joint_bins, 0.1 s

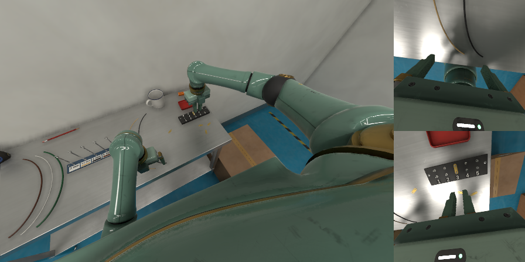R joints 66 31 -73 75 98 -103 -112, 535 -213 99, 0 -1 -100, 10 -99 1, 16. L joints 10 -4 -26 111 69 -161 96, 346 91 60, 0 0 -100, 0 -100 0, 110. Torso joints 389. Camera 112 -28 612, 49 -21 -84, -40 -92 0

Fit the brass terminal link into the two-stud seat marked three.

128 129 128 129 128 128 129 38 128 128 128 128 128 128 128 255 128
